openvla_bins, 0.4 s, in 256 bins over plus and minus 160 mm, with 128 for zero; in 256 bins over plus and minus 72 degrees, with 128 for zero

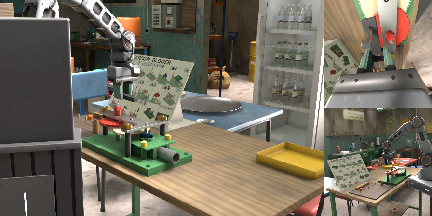R -137 -47 1408, 0 97 25, -75 16 -64, 27. Base. Camera 474, 1 -97 -24

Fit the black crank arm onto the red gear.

117 131 104 127 126 128 0 128 128 128
